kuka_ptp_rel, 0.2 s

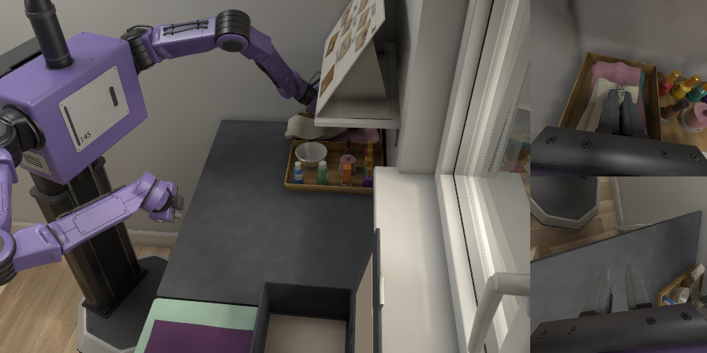R joints 74 49 86 123 -66 -65 64, 341 -22 896, -20 53 -82, -29 77 57, 23. L joints 108 14 -38 92 -43 54 -148, 550 601 858, 76 30 -57, 37 -93 0, 8. Torso joints 762. Base. Camera 1075 -710 1829, -41 63 -66, 87 49 -7

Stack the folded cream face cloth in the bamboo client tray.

R: PTP_REL {A1 0.00, A2 -0.06, A3 0.00, A4 -0.07, A5 0.03, A6 -0.02, A7 0.00}
L: PTP_REL {A1 -1.59, A2 1.08, A3 0.83, A4 -5.14, A5 -1.20, A6 -3.86, A7 3.44}
L: GRIP(5.5)
